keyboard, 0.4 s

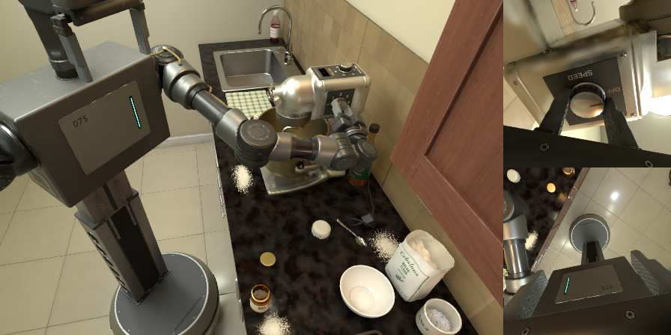R -225 232 499, 0 100 0, -56 0 -83, 110. L 289 565 866, -9 -15 98, -85 -50 -16, 42. Camera 933, 0 70 72, 100 0 0

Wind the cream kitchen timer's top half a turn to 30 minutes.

L> s2 z23
